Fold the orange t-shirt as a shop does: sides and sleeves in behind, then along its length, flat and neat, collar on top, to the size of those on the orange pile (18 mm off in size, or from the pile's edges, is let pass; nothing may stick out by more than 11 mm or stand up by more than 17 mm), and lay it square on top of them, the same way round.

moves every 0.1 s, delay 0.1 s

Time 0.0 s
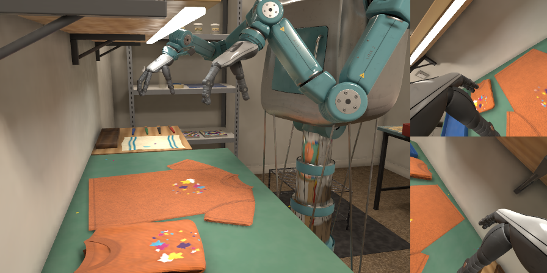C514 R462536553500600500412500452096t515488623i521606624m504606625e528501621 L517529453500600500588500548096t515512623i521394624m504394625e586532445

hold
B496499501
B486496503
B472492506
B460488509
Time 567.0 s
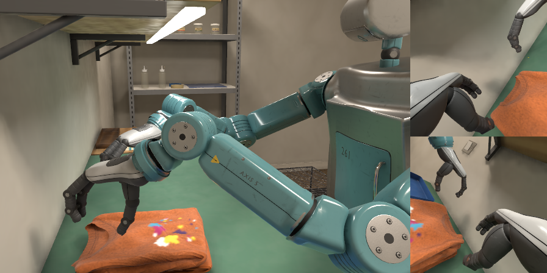C514 R457570427472593474427462443060t515509624i521584625m504584625e532564505 L460570374472596506595528485060t515491624i521416626m504416625e556563345

R498489502506511493500 L511492492499495495500
R499491502506510493500 L511493493499495496500
R499492501506509494500 L510494493499495496500
R498494501505507495500 L509495494499496497500
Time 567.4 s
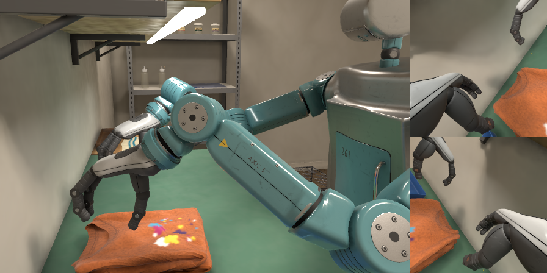C514 R457566429479597486415475453060t515509624i521584625m504584625e528558499 L465566370478598502597522492060t515491624i521416626m504416625e556561343

R498495501504506496500 L508495495499497497500
L505497497
hold
hold
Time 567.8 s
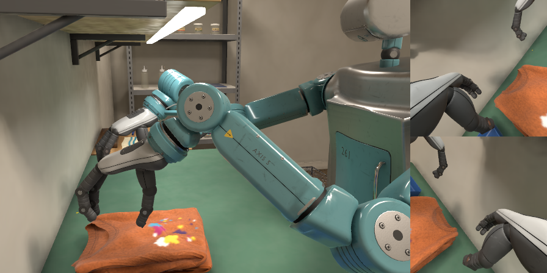C514 R456565429483598492411481458060t515509624i521584625m504584625e526554495 L468565368481598500598519495060t515491624i521416626m504416625e556560342

hold
hold
R499501499499498501500 L496501499501502502500
R498502498497496503500 L492502498501505504500
R497504497496494504500 L490504497502506505500
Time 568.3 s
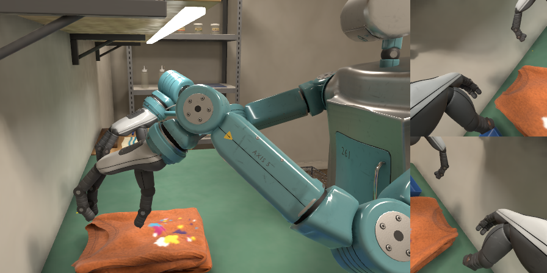C514 R456565429482598491412479456060t515509624i521584625m504584625e526554496 L466565368480598502598520493060t515491624i521416626m504416625e557561342

R496506496496492505500 L489505497502507506500
R496507496495491506500 L488507497502509507500
R496508496494491506500 L487507497502509508500
R496509496494490506500 L487508497503510509500
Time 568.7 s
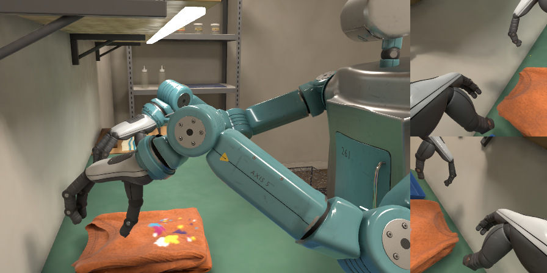C514 R454567427476595482420470448060t515509624i521584625m504584625e528558498 L461567367471596507594530483060t515491624i521416626m504416625e558562341

R496510496494489507500 L487509497503511509500
R496510496494489508500e505508510 L487511497503511509500
R496512496493489508500 L488511498503511510500
R496512496493489507500 L490512498503512510500
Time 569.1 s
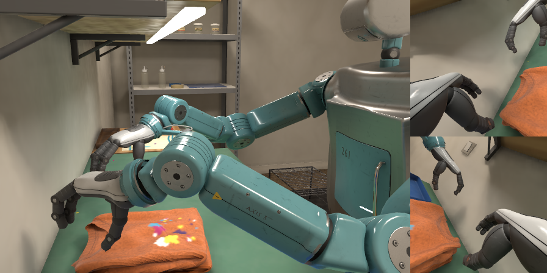C514 R452571424469590469433457439060t515509624i521584625m504584625e530562502 L455571366461590517585542470060t515491624i521416626m504416625e560564340

R497513496493489507500 L491512498503511510500
R497512497494490507500 L492512499502509509500
R497513498495492506500 L493513500502508507500
R497513497 L495513501501505504500
